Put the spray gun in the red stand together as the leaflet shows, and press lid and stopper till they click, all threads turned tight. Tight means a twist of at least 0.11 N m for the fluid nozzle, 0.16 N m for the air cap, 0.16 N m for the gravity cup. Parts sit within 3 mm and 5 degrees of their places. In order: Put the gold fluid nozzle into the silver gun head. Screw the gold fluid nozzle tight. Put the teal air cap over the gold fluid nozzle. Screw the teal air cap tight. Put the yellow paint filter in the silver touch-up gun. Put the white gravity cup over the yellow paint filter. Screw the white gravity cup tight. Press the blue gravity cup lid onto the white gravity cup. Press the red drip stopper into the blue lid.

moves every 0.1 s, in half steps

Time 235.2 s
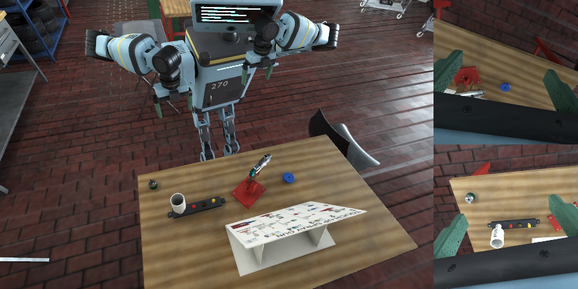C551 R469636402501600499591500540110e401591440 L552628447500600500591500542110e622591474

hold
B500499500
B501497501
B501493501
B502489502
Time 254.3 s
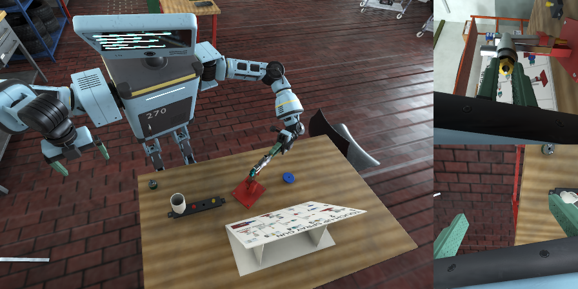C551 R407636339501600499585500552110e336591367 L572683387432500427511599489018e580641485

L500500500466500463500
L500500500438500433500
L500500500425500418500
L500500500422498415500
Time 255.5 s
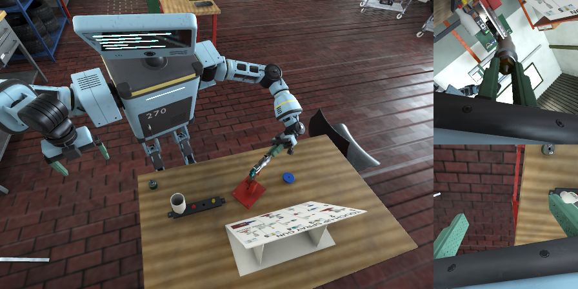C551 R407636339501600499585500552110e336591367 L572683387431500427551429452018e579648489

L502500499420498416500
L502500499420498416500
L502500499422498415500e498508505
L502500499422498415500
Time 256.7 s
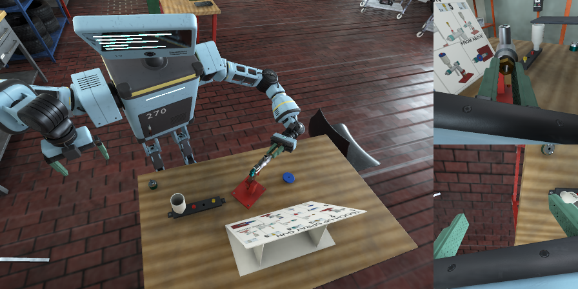C551 R407636339501600499585500552110e336591367 L572684387431500427433538564018e577657492

L500498500454500453500
L500498500483500483500
hold
hold
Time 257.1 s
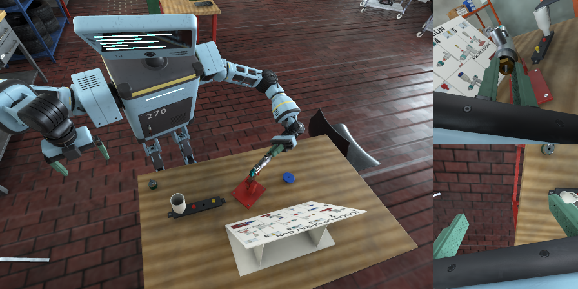C551 R407636339501600499585500552110e336591367 L572684387432500427444563553018e576658492

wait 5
L500496500500500500512
hold
hold
L501504502
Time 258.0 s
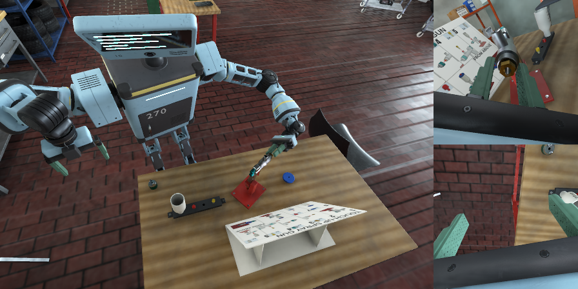C551 R407636339501600499585500552110e336591367 L572683387432500427444563553030e576657492

L500504500517500519500
L500502500548500553500
L500500500571500577500
L500500500578500585500e505482496
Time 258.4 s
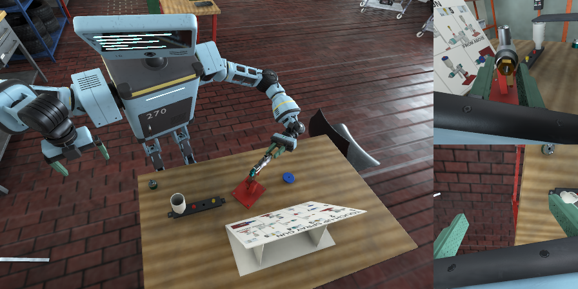C551 R407636339501600499585500552110e336591367 L572683387432500427429522567030e577656492

L500500500578500585500
L500500500578500583500
L500502500578502585500
L500500500579500587500e504484494
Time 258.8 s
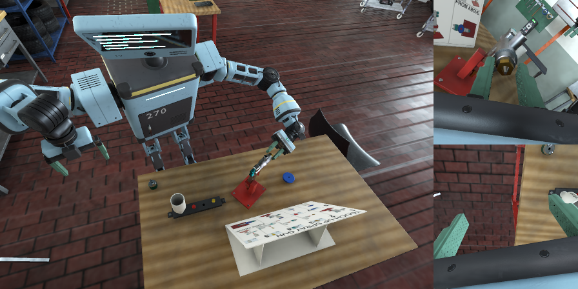C551 R407636339501600499585500552110e336591367 L572683387432500427442440555030e578654491

L500500500580500584500
L500498500578500585500
L500502500578500585500
L501502502578502585500
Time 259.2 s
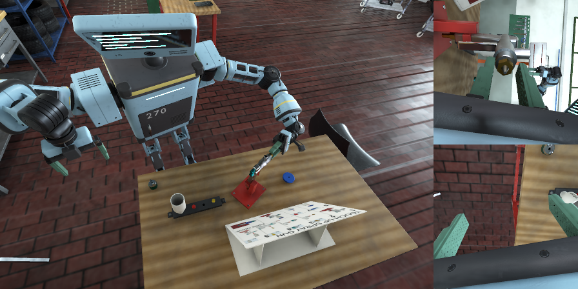C551 R407636339501600499585500552110e336591367 L572683387432500427496400503030e578651490

L501500502578502585500e504484492
L500500500578500585500
L499498498578500585500
L500500500578502585500
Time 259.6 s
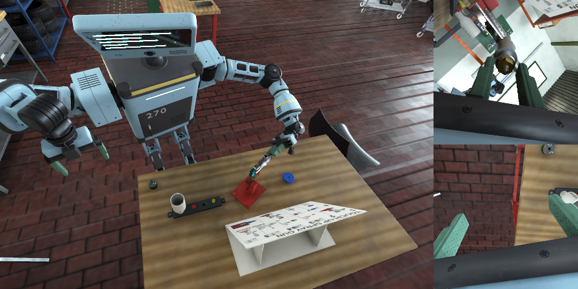C551 R407636339501600499585500552110e336591367 L572683387432500427554432450030e579648489

L500500500578502585500
L500500500578502585500e504482492
L500500500580502584500
L500498500580500584500
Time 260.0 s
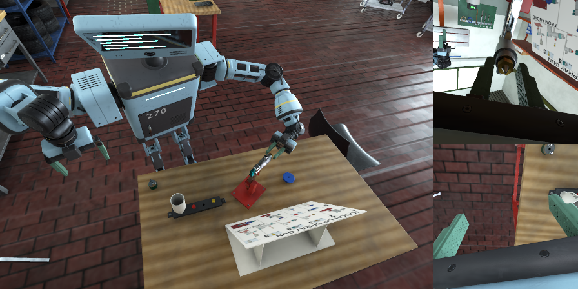C551 R407636339500600499585500552110e336591367 L572683387431500427572513432030e580645487

L500500500578500585500
L500502500578500585500
L499500498578502585500e502484489
L499500498578502585500
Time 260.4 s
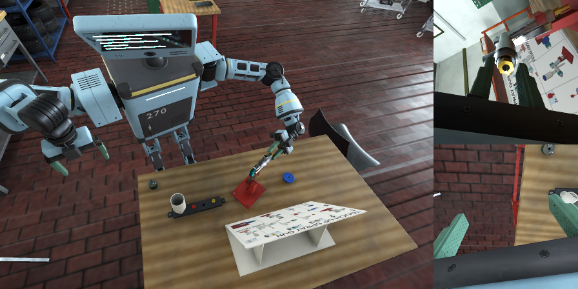C551 R407636339501600499585500552110e336591367 L572683387432500427540584463030e580642486

L500500500561500565500
L501500502530500532500
L501500502507500508500
hold
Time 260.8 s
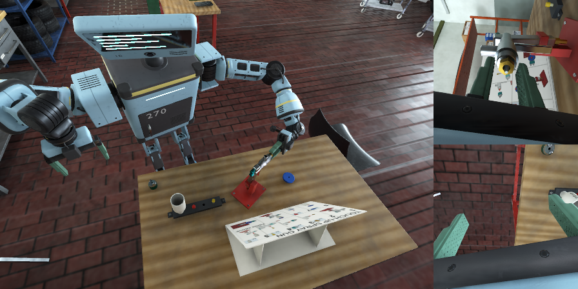C551 R407636339501600499585500552110e336591367 L572683387432500427512599489030e580641485

hold
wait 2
L500502500
hold
hold
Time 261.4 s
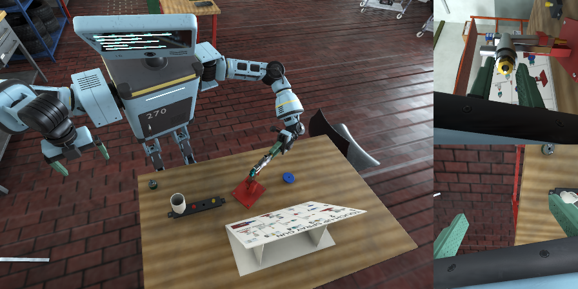C551 R407636339501600499585500552110e336591367 L572684387432500427512599489030e580641485

hold
L500500500500500500470
hold
hold
hold
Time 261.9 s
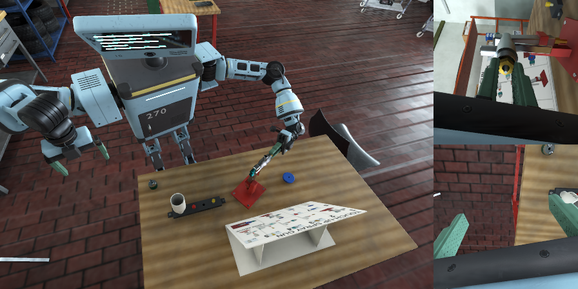C551 R407636339501600499585500552110e336591367 L572683387432500427512599489018e580641485

L500500500483500481500
L500500500452500447500
L500500500429498423500e498508507
L500500500422498417500
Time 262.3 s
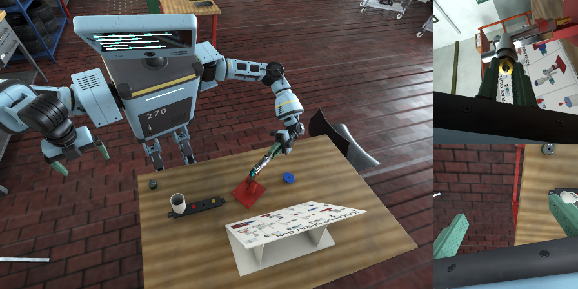C551 R407636339501600499585500552110e336591367 L572683387432500427543581460018e580643486

L500500500422500415500
L500500500422498415500
L500500500421498413500
L500500500421498413500e499506504
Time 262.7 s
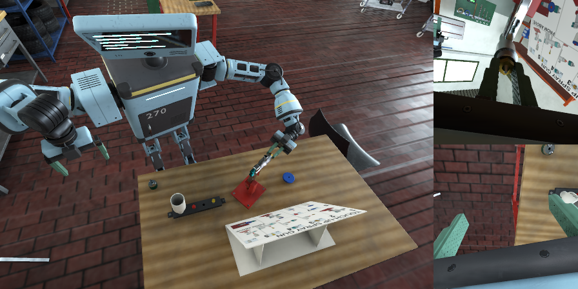C551 R407636339501600499585500552110e336591367 L572683387431500427573507432018e579646488

L500500500422498415500
L499500498422498415500
L499500498422498415500
L500500500422498415500
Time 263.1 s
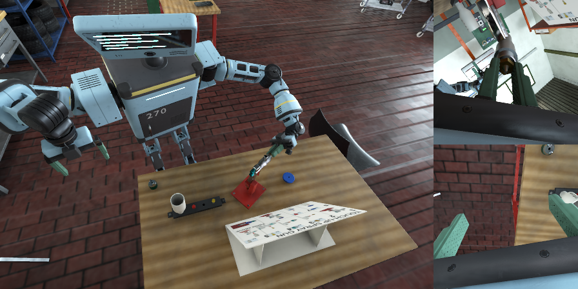C551 R407636339501600499585500552110e336591367 L572683387431500427551429452018e579648489

L500500500421498413500
L499500498422498415500e499506503
L499500498422498415500
L499500498422500415500
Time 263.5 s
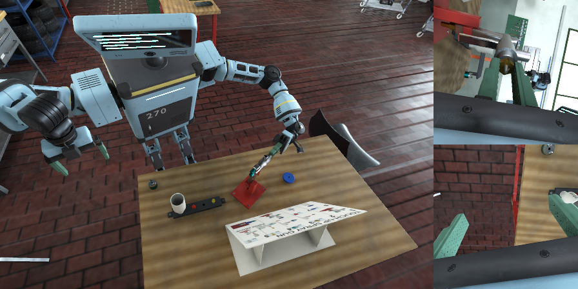C551 R407636339501600499585500552110e336591367 L572683387432500427493401507018e578650490

L499500498422500415500
L500500500422498415500
L499498498422498415500e498510505
L499498498422500415500
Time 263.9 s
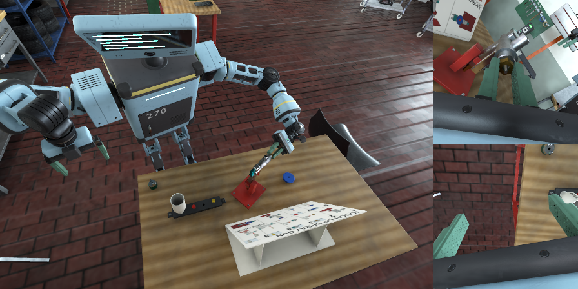C551 R407636339501600499585500552110e336591367 L572684387432500427440443556018e578654491

L499498498419500414500
L499498498420498416500e497510503
L500498500422498417500
L500498500422500415500
